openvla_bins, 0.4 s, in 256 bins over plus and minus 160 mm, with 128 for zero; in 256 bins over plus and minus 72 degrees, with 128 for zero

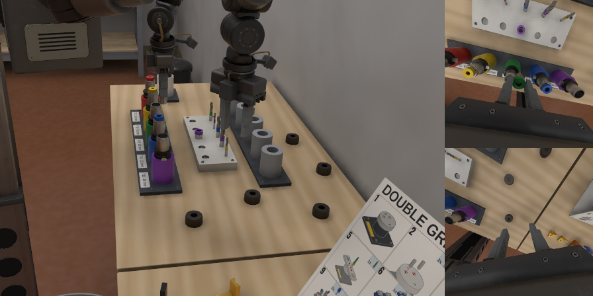R 27 -45 1096, -6 88 47, 79 33 -51, 43. L -167 -162 1437, -5 88 47, 21 47 -86, 24. Base. Camera 738, 6 -88 -47

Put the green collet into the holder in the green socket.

128 128 128 128 128 128 100 115 125 135 128 128 128 0 128 128 128
